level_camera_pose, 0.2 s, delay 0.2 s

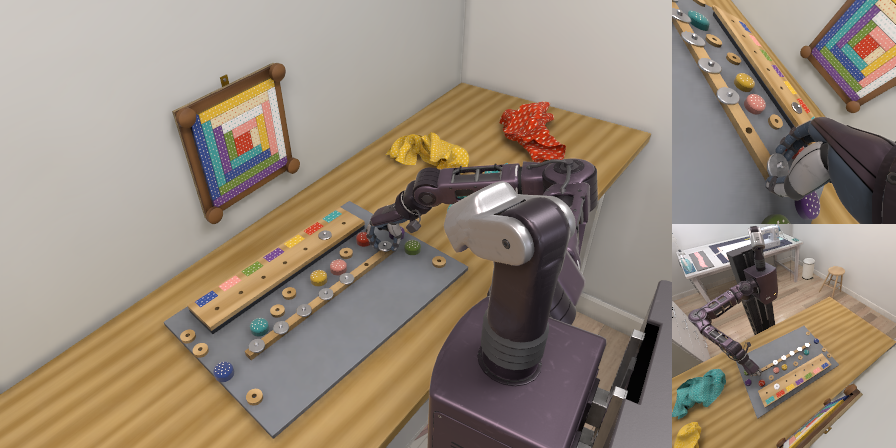R 38 836 944, -1 100 1, -90 -1 44, 28, tips 13 19 105, 20 59 105, 5 59 105, -8 34 54, -18 33 49. Base. Camera 881, -6 63 78, 100 9 0
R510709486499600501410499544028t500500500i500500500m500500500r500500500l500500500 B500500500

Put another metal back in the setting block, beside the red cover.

R501700495499600501409498542012t501506498i499496500m500496499r500500498l500500497
